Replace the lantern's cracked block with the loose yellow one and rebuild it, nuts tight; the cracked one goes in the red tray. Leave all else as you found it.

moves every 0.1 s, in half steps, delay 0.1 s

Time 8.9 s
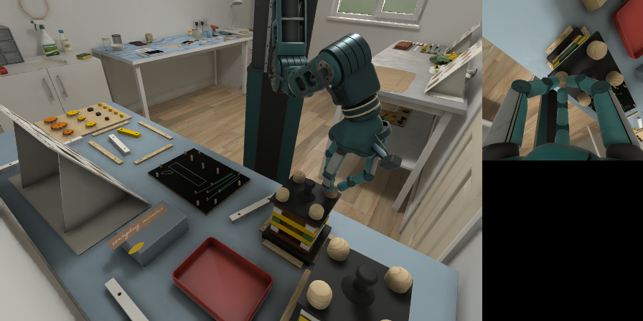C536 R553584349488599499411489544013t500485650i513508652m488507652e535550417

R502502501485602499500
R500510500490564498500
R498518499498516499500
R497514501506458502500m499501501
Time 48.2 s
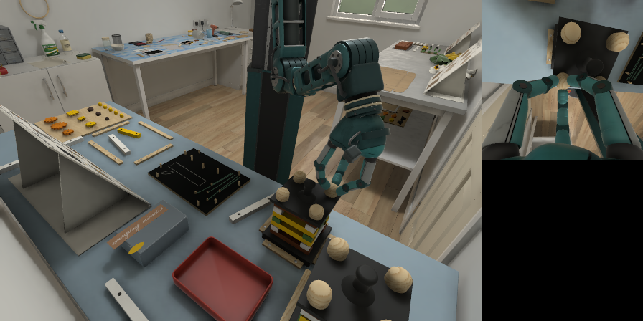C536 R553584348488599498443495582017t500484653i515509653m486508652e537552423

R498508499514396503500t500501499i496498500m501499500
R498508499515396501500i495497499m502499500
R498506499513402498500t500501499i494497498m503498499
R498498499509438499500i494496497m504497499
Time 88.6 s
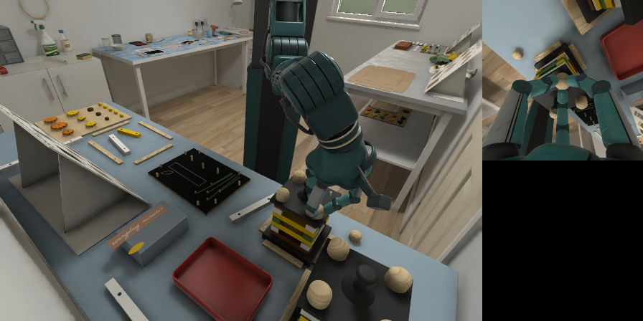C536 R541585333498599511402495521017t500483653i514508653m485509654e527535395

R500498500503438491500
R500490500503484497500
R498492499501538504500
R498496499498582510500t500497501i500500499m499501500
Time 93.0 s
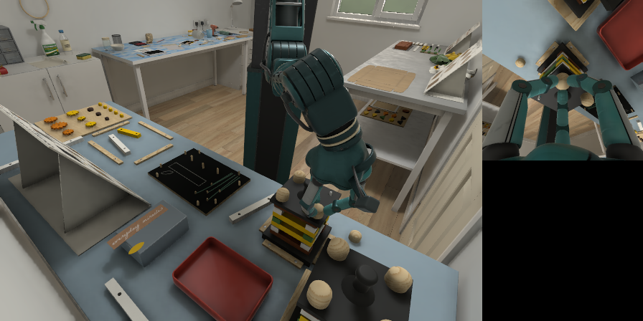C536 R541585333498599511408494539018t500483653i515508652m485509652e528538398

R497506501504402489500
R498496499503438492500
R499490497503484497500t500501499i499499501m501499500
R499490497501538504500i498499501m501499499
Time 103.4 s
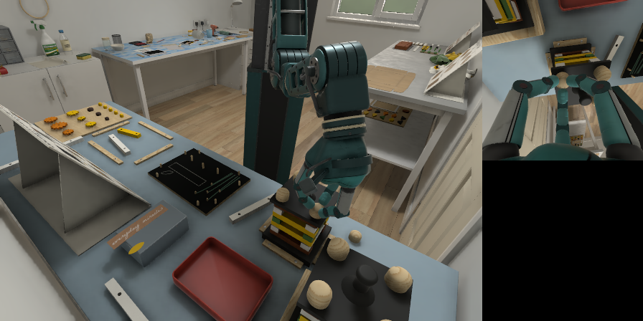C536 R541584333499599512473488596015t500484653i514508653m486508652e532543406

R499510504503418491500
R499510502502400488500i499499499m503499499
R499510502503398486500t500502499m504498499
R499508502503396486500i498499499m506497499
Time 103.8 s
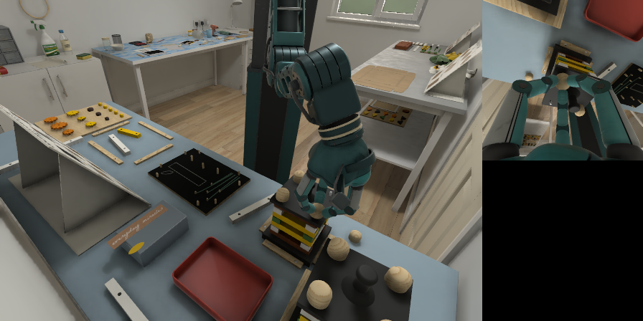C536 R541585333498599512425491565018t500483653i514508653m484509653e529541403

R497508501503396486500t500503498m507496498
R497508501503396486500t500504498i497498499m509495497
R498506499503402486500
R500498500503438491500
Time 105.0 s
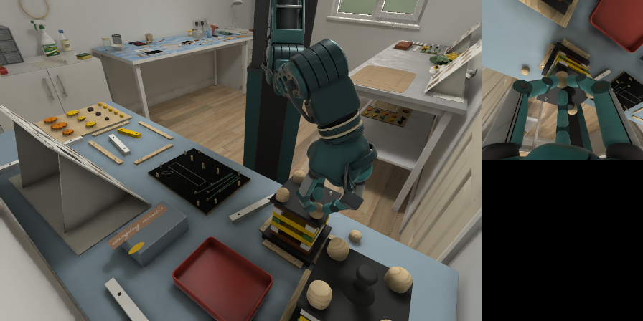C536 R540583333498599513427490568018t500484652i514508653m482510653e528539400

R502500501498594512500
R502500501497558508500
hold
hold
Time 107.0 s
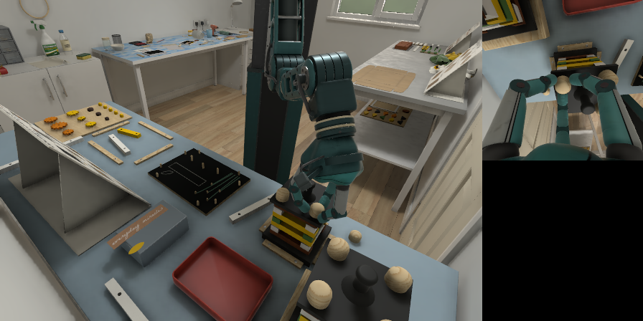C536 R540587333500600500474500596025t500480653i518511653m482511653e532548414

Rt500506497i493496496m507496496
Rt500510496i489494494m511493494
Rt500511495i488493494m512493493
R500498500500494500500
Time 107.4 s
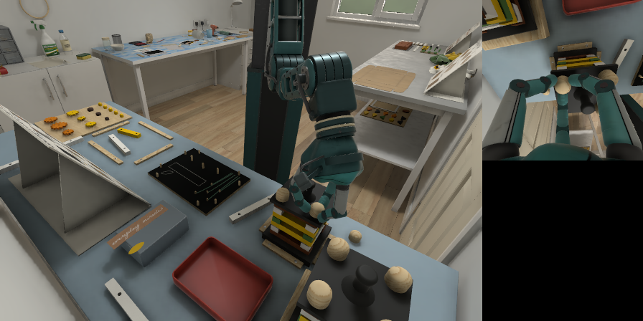C536 R540587333500600500474500596022t500481652i517510652m483510652e532548414

R500498500500480500500
R500496500500470500500
R500496500500468500500
R500496500498468499500
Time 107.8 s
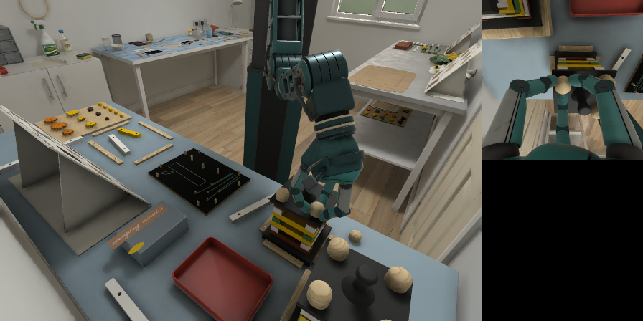C536 R541587333500600500459500591021t500482652i517510652m483510652e531547413

R498496499500468500500
R500492500500468500500
R500488500500468500500
R500490500500474500500
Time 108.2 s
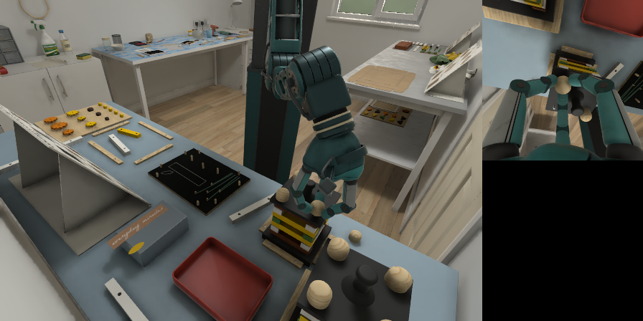C536 R541585334500600500438500578021t500482652i517510652m483510652e530546411

hold
hold
hold
R492472504501502498500
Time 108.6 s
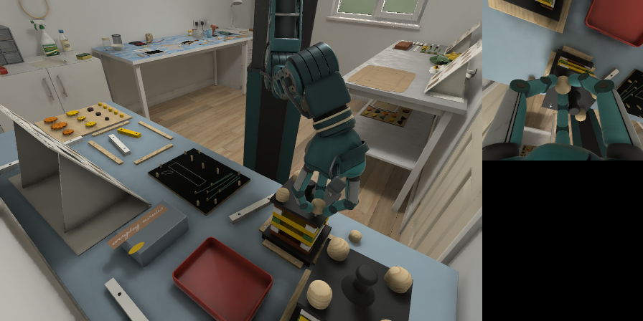C536 R540584333500600500431500573021t500482652i517510652m483510652e529546410

R478448507501506498500
R441452517500510500500
R404474529502512501500i489492495m511493495
R388502534502514501500i489492495m510493495
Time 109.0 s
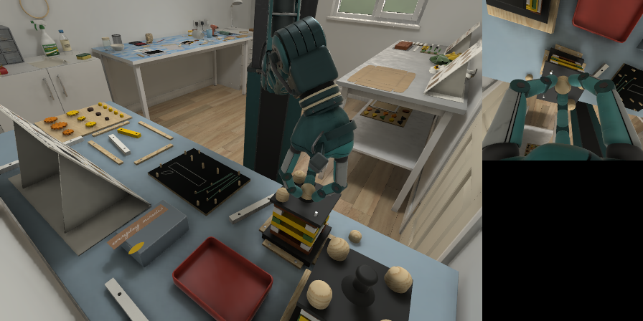C536 R532576336500600500435500576021t500482652i517510652m483510652e526545409

R388528534500516500500i490492494m510493494
R406560530500516500500i490492494m511492494
R428588523502514501500i490492494m511492494
R455610513501514503500i490492495m510492495
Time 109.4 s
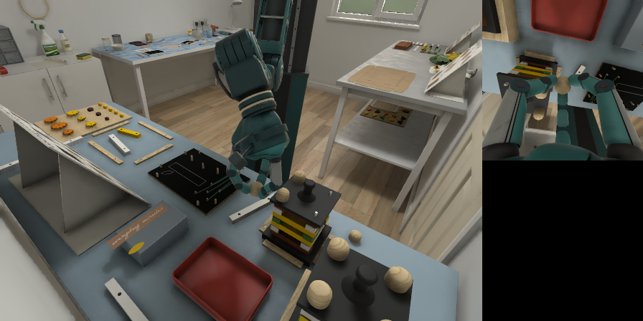C536 R511582342501600500443501582021t500482652i517510652m483510652e518548416

R474616508499514502500i490492495m510492495
R488608504499512502500i490492495m510492495
R495592502499510502500i490492494m511492494
R499570502497508501500i490492494m511492494
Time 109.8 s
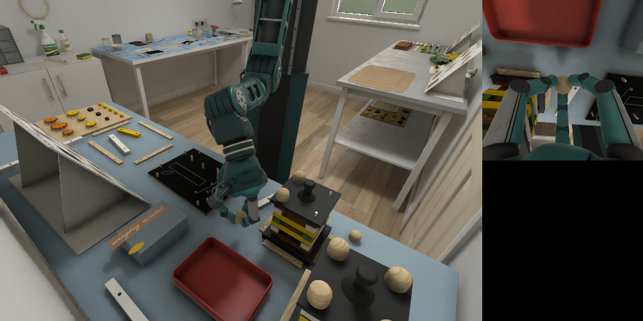C536 R504608344500600501453499588021t500482652i517510652m483510652e518551421

R500550500i490492494m510492494
R501542498i490492495m510492495
R501534498i490492495m510492495
R500520500i490492495m510492495
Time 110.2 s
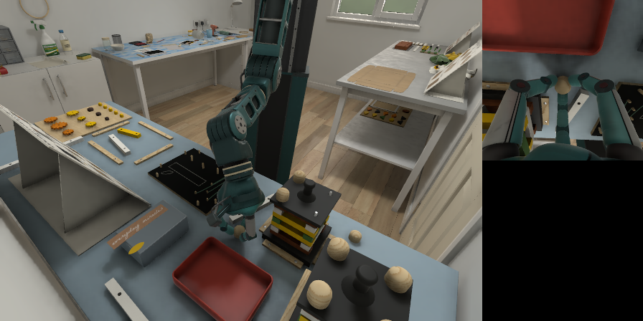C536 R504619344500600500455500589021t500482652i517510652m483510652e518551422

R500506500500500500500i490492494m510492494
Ri490492494m510492494
Rt500510495i490492494m510492494
Rt500508496i493494496m508494496
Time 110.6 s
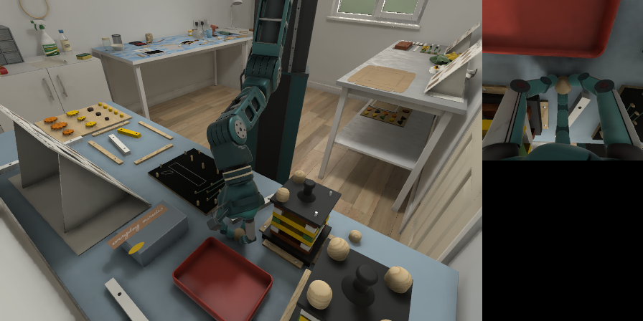C536 R504621344500600500455500589021t500482652i517510652m483510652e518550421

Rt500503499i497498499m503498499
Rt500499500i501500500m499500500
Rt500499500m499501500
Rt500498500i501501500m499501500
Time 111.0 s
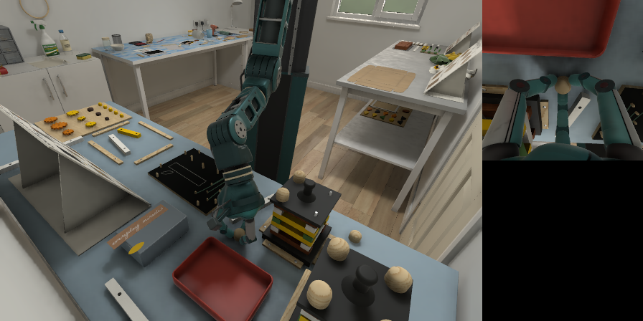C536 R504621344500600500455500589024t500480652i518510652m482510652e518551421

Rt500498500i502501500m498501500
Rt500494500i504503500m496502500
Rt500495500
hold
hold
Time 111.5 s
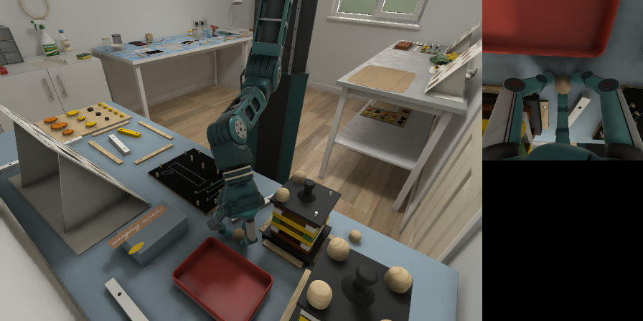C536 R504621344500600500455500589033t500475652i521512652m479512652e518551421

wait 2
R500496500
R500474500
R500450500
R500426500501506498500
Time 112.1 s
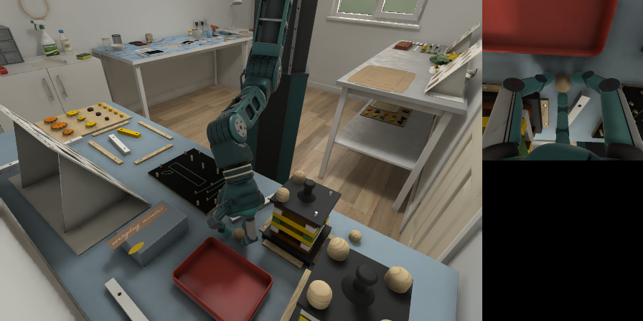C536 R504620345500600500455500589035t500474652i522513652m478513652e518551422

R502408501501512496500
R506392500503516492500
R511384500503518492500
R524384498503518492500
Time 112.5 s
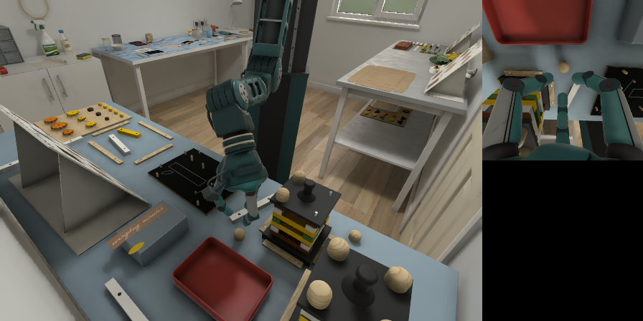C536 R504603345502600500460501592035t500474652i522513652m478513652e518551422

R545394499503518492500
R574428501503518491500
R591470501505518491500
R572510501504514495500
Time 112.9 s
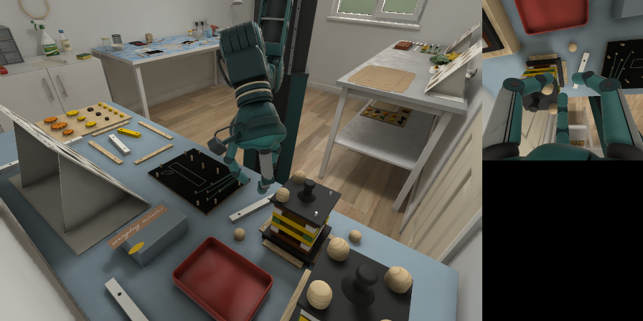C536 R514578345509600500475502597035t500474652i523513652m478513652e520550419

R539534499501508496500
R515530501501504498500
hold
hold
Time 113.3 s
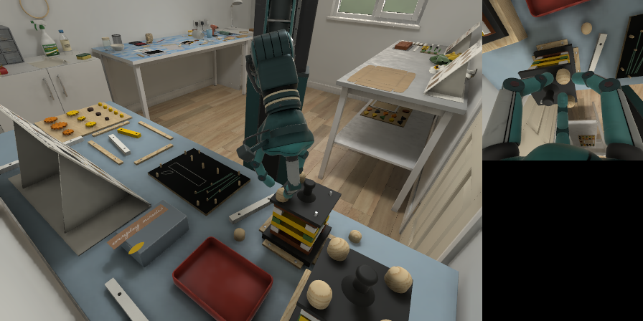C536 R525582345512599501483501598035t500474652i523513652m478513652e524551421

hold
Rt500510500i491495500m509495500
hold
hold
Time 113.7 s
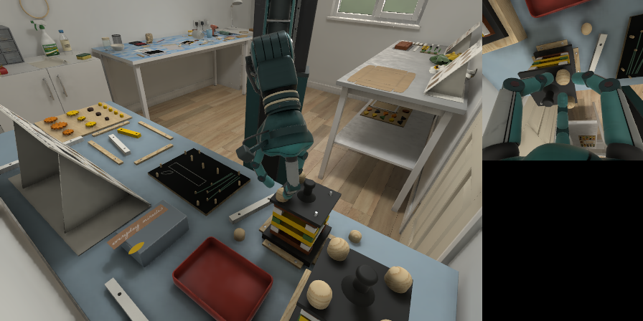C536 R525582345512599501483501598032t500476653i521512652m479512652e524551421

hold
hold
hold
hold
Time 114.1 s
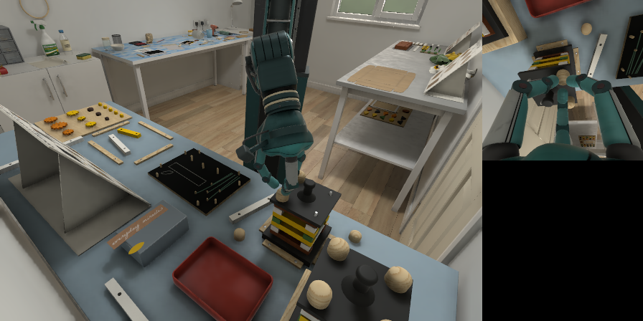C536 R525582345512599501483501598015t500484652i514508652m486508652e524551421

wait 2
R500506500500504500500
R498514499500508500500
R500520500
R502520501500494500500
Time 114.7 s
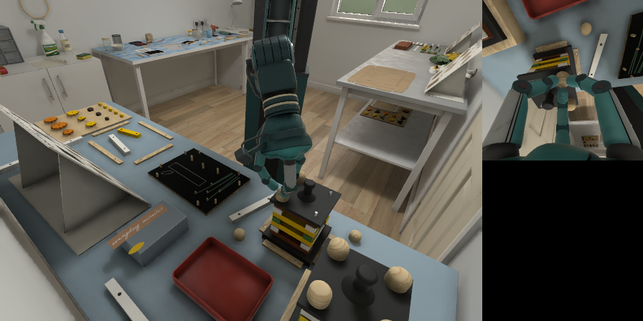C536 R524584345512599501486501599015t500484652i514508652m486508652e524552422

R502514501496454499500
R500510500490412498500
R498508499488392498500t500501500i500500501m501499500
R500508500488388498500t500503499m503498500
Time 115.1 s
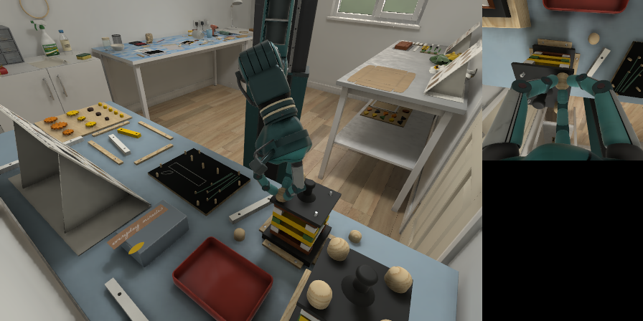C536 R525586345512599501446505584018t500482653i515508652m485509653e523551421

R500506500486388497500t500505498i498499500m504497499
R500504500488396498500t500507498i496498500m507496498
R498494499492434497500t500509497i494497498m510494496
R496484499499482497500
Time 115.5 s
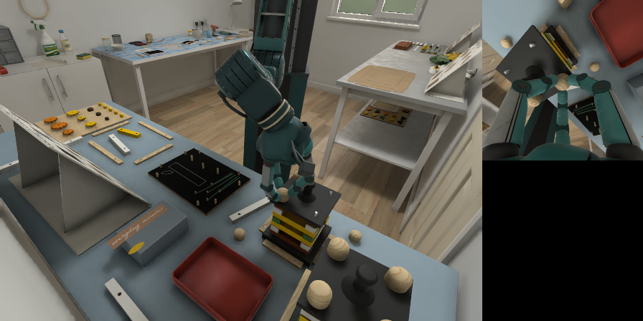C536 R525586345512599501403511523020t500483653i516509654m484509654e518546411

R496488499506540500500
R498496499512586502500t500496501i501500499m498501499
R502500501512606502500m494503500
R502500501512612502500t500490503m491505501
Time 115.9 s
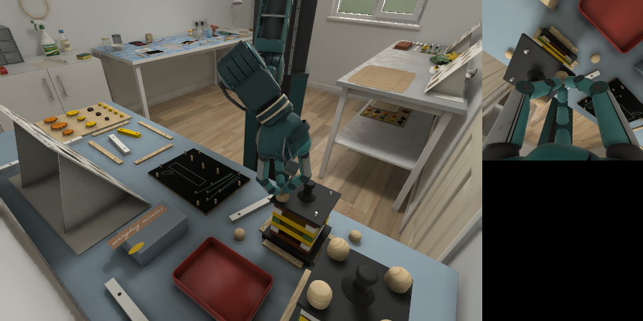C536 R524584345512599502419508558009t500487652i512507652m489506651e519547413

R502500501512612502500t500497501m497502501
R503500499512602502500t500501500m501500501
R501508498506564502500
R502518501500516500500
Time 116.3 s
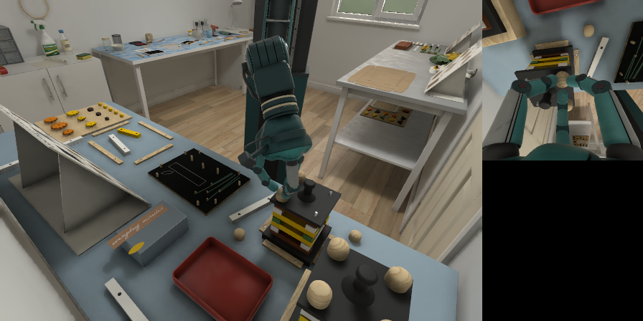C536 R525584345512599502482500598017t500483653i514508652m484509653e524551421

R501516503496458501500
R499508502492412499500m503498499
R500508500488390498500t500502499i500500501m505497498
R500506500486386497500t500503498m507496497
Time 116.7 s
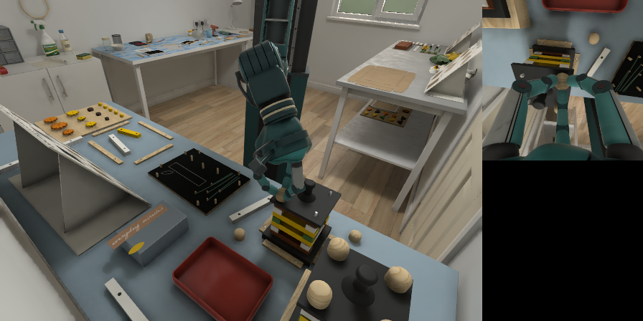C536 R525586345512599502446505584019t500482653i514508652m484509653e523551421

R500506500486388497500t500505497i498499501m509495496
R500504500488394498500t500506497i497498500m510494496
R498494499492432497500t500508497i495497499m511494496
R496486499499482497500
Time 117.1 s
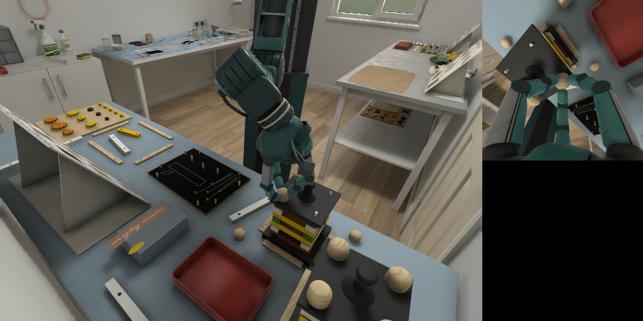C536 R525585345511599501403511523018t500483652i516509654m486508652e518546411

R497490497506540500500
R501496498510586502500t500495502i501500498m495503501
R503498499512606502500t500493503i502501499m491505502
R503500499512610502500t500492503m487508503
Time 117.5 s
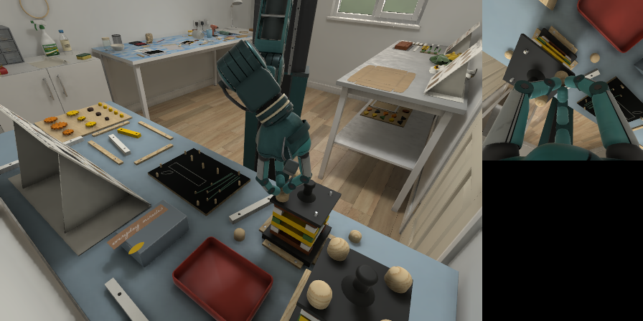C536 R524584345512599502419508558010t500487651i512507652m489506652e519547414

R502500501512610502500t500498501m496502501
R502502501510602502500t500501500m502499500
R503510499506564500500m505497499
R504516501500516500500m504498499
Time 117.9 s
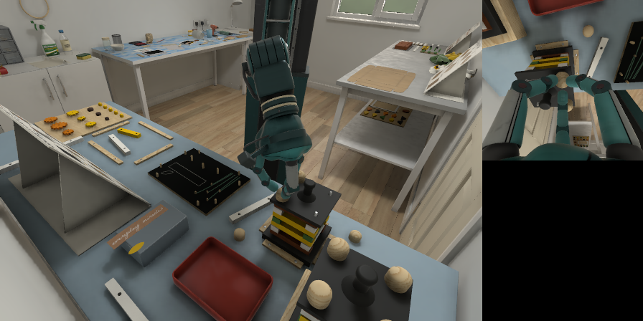C536 R524584345512599502476501597019t500482653i513508652m482510653e524551421

R501514503496458501500
R499508502490412498500i501500501m503498499
R500508500488392498500t500502499i501501502m505497499
R500508500488386498500t500503498m507496498
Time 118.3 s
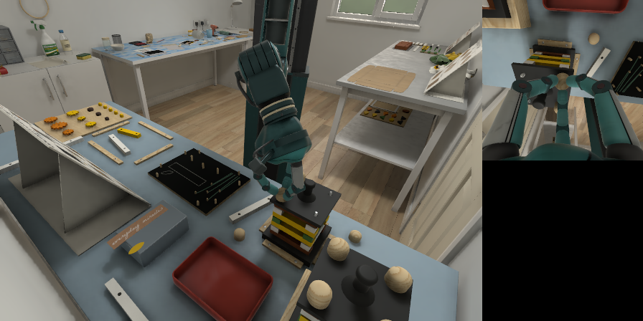C536 R525586345512599501447505584018t500482653i514508652m484509653e523551421

R500506500488386498500t500505498m508495498
R500504500488394498500t500507497i498499500m509495497
R498496499491432497500t500508497i496498498m509495497
R496488499499482497500
